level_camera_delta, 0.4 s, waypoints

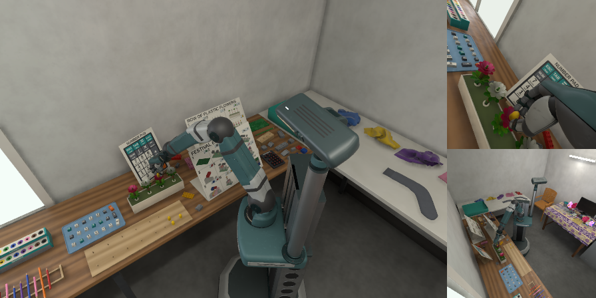R -375 1021 973, -1 100 0, -85 0 52, 17, tips 16 30 125, 24 62 125, 7 63 125. Base. Camera 1192, -2 66 75, 100 3 0

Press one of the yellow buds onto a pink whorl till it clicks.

R500500500500500500487t499507499i500495500m500495500 B500500500
